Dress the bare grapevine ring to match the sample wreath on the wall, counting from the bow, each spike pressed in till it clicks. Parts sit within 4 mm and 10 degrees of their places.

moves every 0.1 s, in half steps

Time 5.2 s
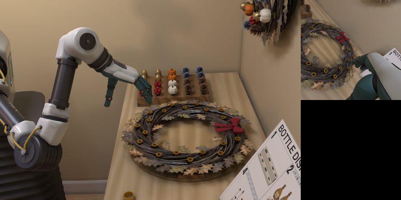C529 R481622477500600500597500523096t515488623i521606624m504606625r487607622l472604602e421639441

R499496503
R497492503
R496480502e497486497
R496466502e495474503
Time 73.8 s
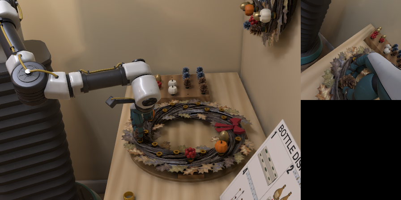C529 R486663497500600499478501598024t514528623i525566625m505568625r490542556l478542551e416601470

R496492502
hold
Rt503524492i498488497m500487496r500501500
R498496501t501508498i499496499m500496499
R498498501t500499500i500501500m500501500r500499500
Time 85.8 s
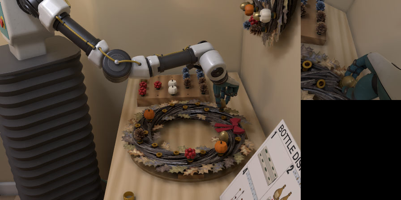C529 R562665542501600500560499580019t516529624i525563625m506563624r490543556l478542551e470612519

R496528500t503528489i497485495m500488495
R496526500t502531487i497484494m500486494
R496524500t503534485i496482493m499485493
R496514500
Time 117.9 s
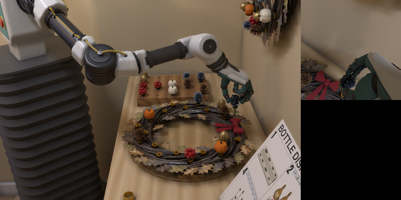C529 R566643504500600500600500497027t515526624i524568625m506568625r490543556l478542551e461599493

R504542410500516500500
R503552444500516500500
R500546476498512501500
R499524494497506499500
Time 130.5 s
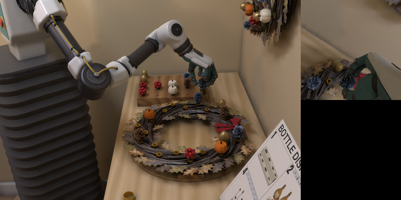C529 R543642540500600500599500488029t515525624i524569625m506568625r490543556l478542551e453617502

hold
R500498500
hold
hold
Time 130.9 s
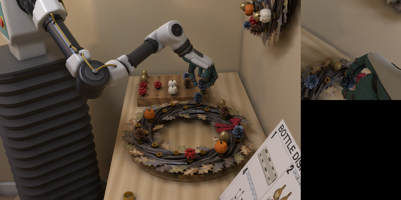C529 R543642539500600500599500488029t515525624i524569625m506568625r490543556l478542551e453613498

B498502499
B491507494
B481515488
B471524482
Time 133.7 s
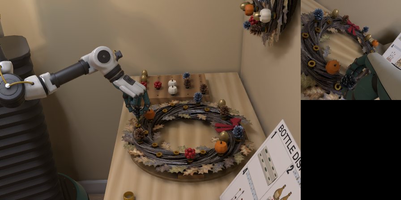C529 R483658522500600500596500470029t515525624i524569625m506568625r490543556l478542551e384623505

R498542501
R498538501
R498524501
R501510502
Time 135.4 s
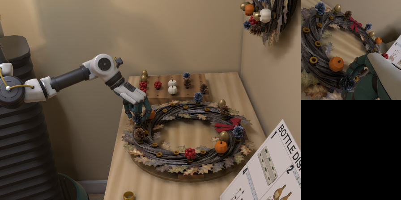C529 R483663522500600500596500470037t514521624i524573625m506573625r490541560l478540555e382626508

Rt501503500i500497500m500498500r500499507
Rt501511498i499496499m500496499r500500503l500500502
Rt502523494i498492498m500493497r500501498l500501498
Rt503534488i498484495m500486494r500500497l501500497
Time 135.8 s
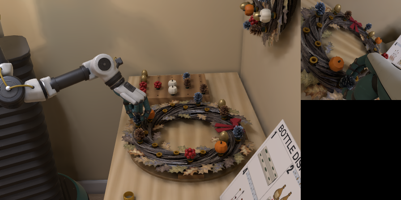C529 R483663522500600500596500470028t515526624i523569625m506568625r490541564l478540558e382626508

Rt503533488i498483495m500485494r500500497l501501497
R500502500t503533487i498481494m499484494r500500497l501501498
R500512500l500500498
R501518502r500500497l500500498
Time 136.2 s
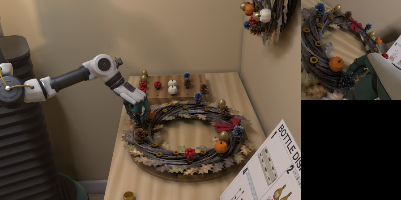C529 R483663522501600500596499471026t515526624i524568625m505567624r490541561l479540555e382626508

R498524501t504534487i498483495l500500498
R500526500r500500497l500501498
hold
R500516500
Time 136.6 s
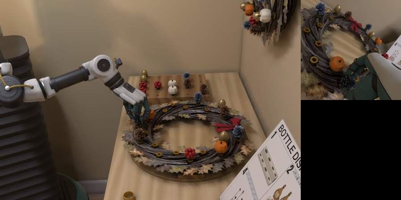C529 R483664522501600500596499471026t514526624i524568625m505567624r491540558l479541552e382626509

R500504500r499501498l500501498
R500496500
R500490500
R500488500t504535486i497484495m500486494r500502499
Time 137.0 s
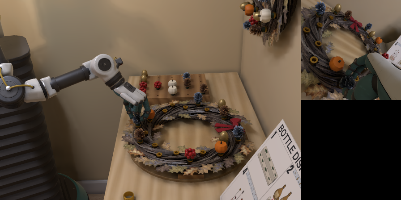C529 R483663522500600500596501470026t515526624i524567625m505567625r490541556l478542551e382626508

hold
R499488503
hold
hold
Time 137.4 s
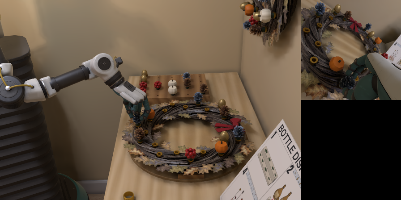C529 R483662522500600500596500470026t514526624i524567625m505567625r490543556l478542551e382625507

hold
R499496503t503527491i498488497m500489496
R499498503t501509498i499496499m500496499
Rt500499500i500501500m500501500
R501492502t500497500i500503500m500503500
R503466505t500495500i500505500m500506500
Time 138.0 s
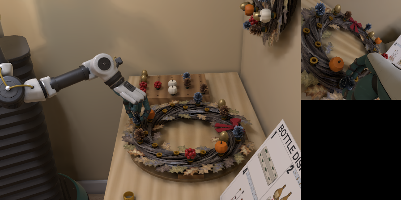C529 R483662522500600500596500471030t514524624i524569625m505568625r490543556l478542551e382625508

R507444515500498500500t501494500i500506500m500507500r500498504l500498504
R524444546500496500500i500503500m501504500r500499504l500499503
R542466580500494500500t501498500r500498507l501498506
R555488609501492502500t500501500
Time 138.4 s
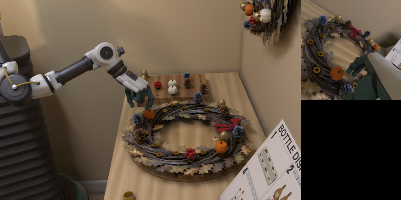C529 R487654529501600501596500472041t515518624i524574625m506574625r490541560l478540554e388627515

R558498614498492501500t500501500r500500504l500500503
R558502614498492501500t500501500r500500502l500500502
R558504612500492500500r500500502l500500502
R558502610500492500500r500500502
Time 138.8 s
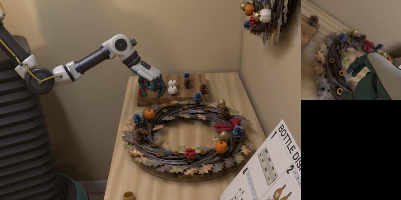C529 R498655550499600500597501478039t515519624i524574625m506574625r490541564l478540558e399630542

R555502609499494498500r500500502
R556502611499494498500l500500501
R556502611499492498500
R555504609499492498500
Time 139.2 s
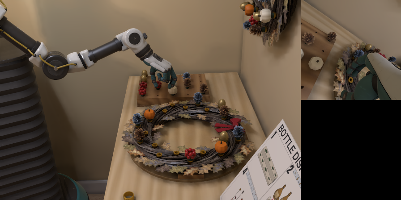C529 R509656571499600500598501482039t515520624i524574625m506574625r490541566l478539559e408624562

R552506604499492498500
R542512586501494497500
R531514563501494497500
R515512533
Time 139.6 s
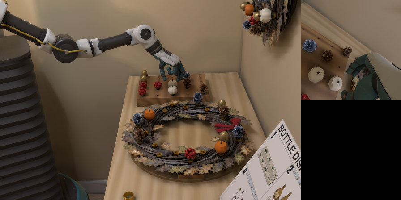C529 R518659588499600500599501487039t515520624i524574625m506574625r490541566l478539560e415613575

R506504513
hold
R496498500
hold
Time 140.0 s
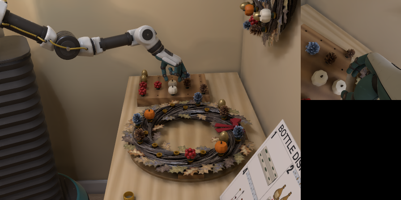C529 R519659589500600500599500487039t515520624i524574625m506574625r490541566l478539560e416611576

R496508500t500497500i500503500m500503500
R493526499500498500500
R493542499
R495546498
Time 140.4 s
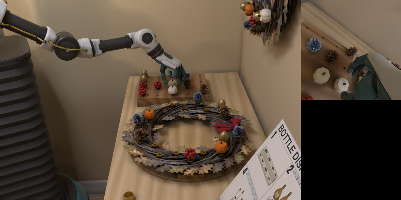C529 R518664589500600500599500488044t515517624i524576625m506577625r490541566l478539560e415612575

R497538499
R498530501
R496518502
hold
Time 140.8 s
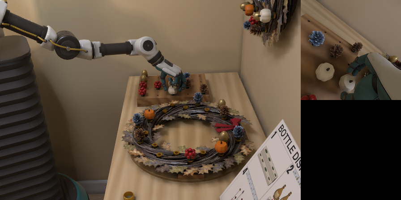C529 R518671589500600500599500488045t515517624i524576625m506577625r490541566l478539560e416611576

hold
hold
Rt500506500i500494500m500495500
Ri500490500m500489500
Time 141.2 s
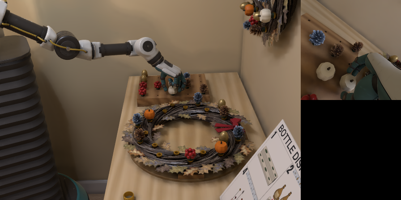C529 R518671589500600500599500488040t515519624i524574625m506575625r490541566l478539560e416611576

Ri500493500
Rt500499500i500499500m500495500
Rt501509498i500498499m500499499
Rt502523495i499491498m500493497r500500497l501500498
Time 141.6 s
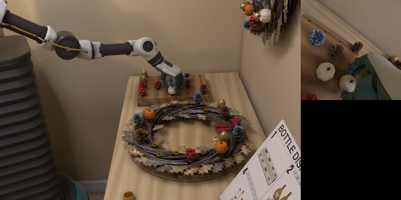C529 R518671589500600500599500488035t515521624i524570625m506570625r490541566l478539560e416611576

Rt503533490i498485496m499488495
Rt503530491m499486495l501500497
R498490501t503531490i498482495m499484494r500500497l501500497
R498464501
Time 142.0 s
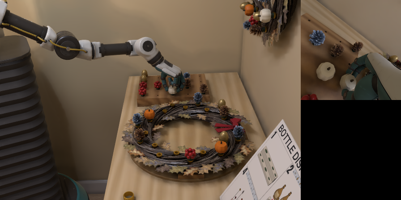C529 R518671589500600500599500488032t515523624i524570625m505570625r490541562l479539556e416611576

R497432497t503532489m500484494r500500497l500500498
R493408479r500500497l500500498
R491406456t504535487i497481494m500483493l500500498
R486428423r500501497l500501498
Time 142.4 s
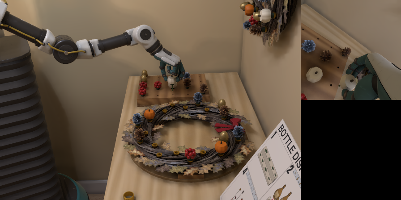C529 R518656584500600500599500488032t515523624i524570625m506570625r490540559l479540554e414614573

R481456398l500501498
R478480382
R478488380t504534488i498482495m500484494r499501498l500501499
R478492380
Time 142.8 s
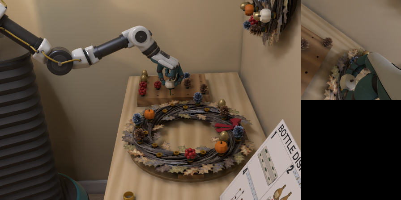C529 R514652562500600500599500488032t515523624i524570625m506570625r490542557l478541552e412620558

R478494382t504532489l500501499
R478494382
R478494382t503530490i497484495m499485494r500501499
R477494379
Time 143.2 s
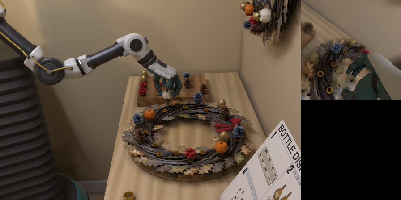C529 R511652540500600500599500488032t515523624i524569625m506570625r490542556l478542551e409622539

R478492380t503529491i497484496m499486495
R478494380
R478492382
R478494380
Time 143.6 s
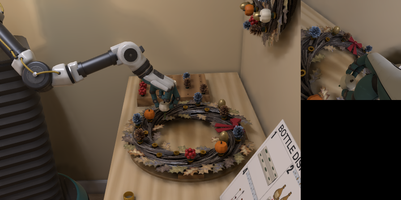C529 R508651517500600500599500488032t515523624i524570626m506570625r490543556l478542551e404618520

R478494380
R478494380
R478494382
R479494384500502500500t503528491i498485495m500487495
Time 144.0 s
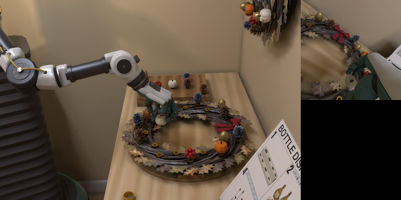C529 R504651494500600500599500488032t515523624i524570626m506570625r490543556l478542551e400610503

R479498388
R481506407
R486512432t504530490i498484496m500486495
R490510465t504532489i498483495m500484494
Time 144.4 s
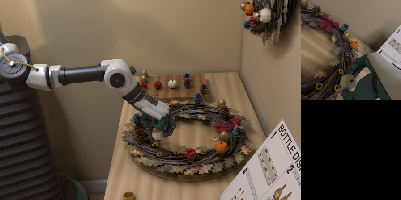C529 R502653477500600500599500488032t515523624i524570625m506570625r490543556l478542551e398603496

Rt504533488i498482495
Rm499484494
R497496503t504532489
hold
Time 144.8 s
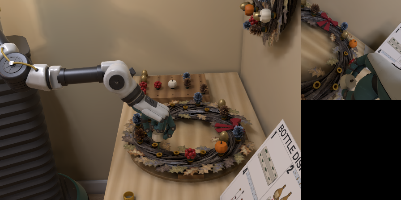C529 R501653477500600500599500488032t515523624i525569625m506570625r490543556l478542551e398603496

R499504503
R501518502t504531489i497483495m500485494
R501532502t504530490
R501538502
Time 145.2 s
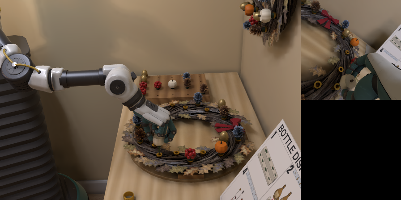C529 R502658477500600500599500488032t515523624i524570625m507570625r490543556l478542551e399604498

R499538503
R497538503
R497536503
R499532503
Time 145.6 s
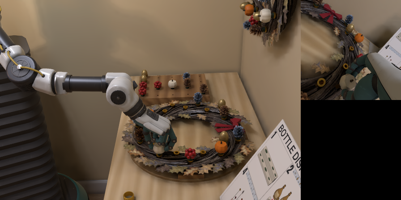C529 R502665477500600500599500488032t515522624i524569625m507569625r490543556l478542551e401607502

R499528503
R496528502t504533489i497485496m499487496
R496528502t504536487i497484495m499487495
Rm499485495
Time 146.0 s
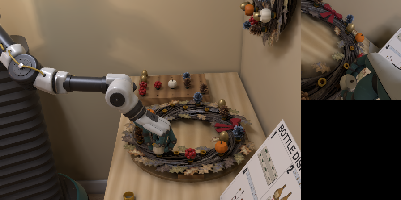C529 R502666477501600500599499488032t515521624i523568625m506568624r490543556l478542551e403608504

R498520501
R498508501
R498498501
R498492501
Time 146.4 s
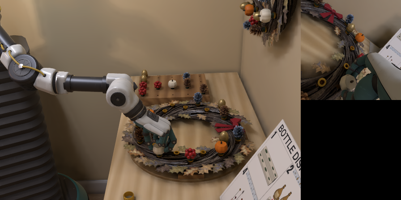C529 R502665477500600500599500488032t515521624i523568625m506568625r490543556l478542551e402608504

R496490502
hold
hold
hold
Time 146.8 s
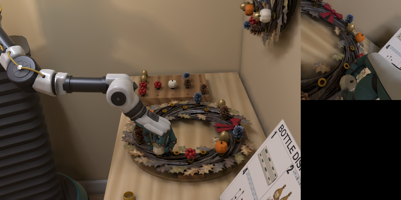C529 R502665477500600500599500488032t515521624i523568625m506568625r490543556l478542551e401608503

R499494503t502519496i499491498m500492497
R499496503t500499500i500499500m500499500
Rt500498500i500502500m500502500
R496492502t500497500i500504500m500504500
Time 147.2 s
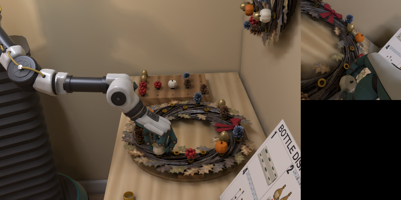C529 R502665477500600500599500488036t514518624i523570625m506570625r490543556l478542551e401608503

R495466504500498500500t501495500i500508500m500508500r500499502l500499501
R494436511500496500500t501496500m500507500r500497503l501497503
R492430545500492500500t501499500r500498506l501498505
R487446581500488500500t500501500r500499504l500499503
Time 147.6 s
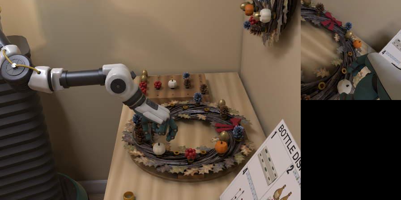C529 R502656481500600500600500491047t515515624i524577625m506577625r490540560l479539555e399605498

R483472611500484500500t500502500r500500503l500500502
R483486620500482500500r500500502l500500502
R483498625501482502500r500500502
R486500621501482502500r500500502
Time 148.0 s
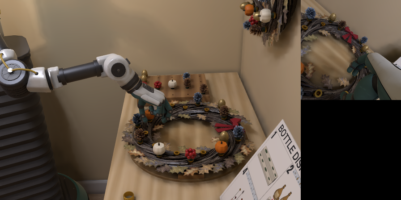C529 R499654503500600499600500502046t515517624i524577625m506577625r490540563l478539557e394609498

R486500621503482501500r500500502l501500502
R486500621502482499500r500500502
R484500622500482500500r500500502
R485500624500482500500r500500502l500500501
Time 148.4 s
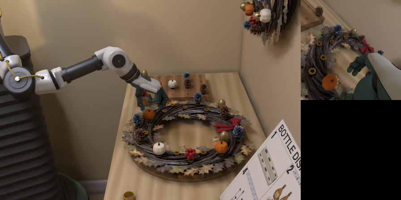C529 R496654526500600500599500514046t515517624i524577625m506577625r490540565l479539559e393618507

R487500623500482500500l500500501
R486502621500482500500
R486500621500482500500
R484500622500482500500
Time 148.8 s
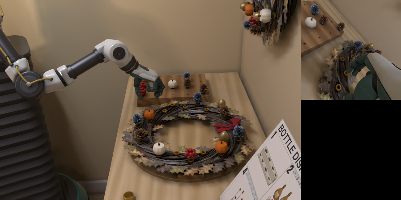C529 R493655549500600500597500525046t515517624i524577625m506577625r490540566l479539559e395627523

R484500622500482500500
R484500622500482500500
R486500621500482500500
R484500622500482500500
